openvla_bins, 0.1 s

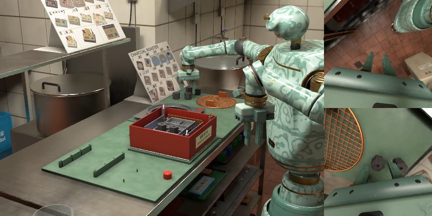R 141 -85 2312, 2 94 33, -97 9 -21, 53. L 283 102 1333, 1 95 32, 96 -9 25, 25. Base. Camera 1567, -1 -95 -32

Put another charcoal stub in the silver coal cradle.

128 129 128 128 128 128 122 128 128 128 128 128 128 59 128 128 128
